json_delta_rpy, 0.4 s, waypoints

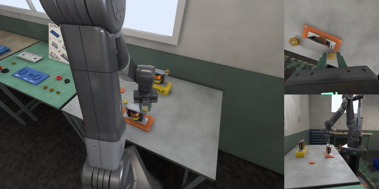R 285 -249 934, 0 1 -100, -41 -91 -1, 32. Base. Head -27 47. Camera -98 -37 1508, 61 -31 -73, -45 -89 0

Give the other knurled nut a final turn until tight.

{"arm": {"position": {"x": -0.1, "y": 0.7, "z": 14.5}, "grip": 0.47}, "base": {"forward": 0.2, "left": 0.0, "turn_left": 0.0}, "head": {"pan": 0.1, "tilt": -0.1}}
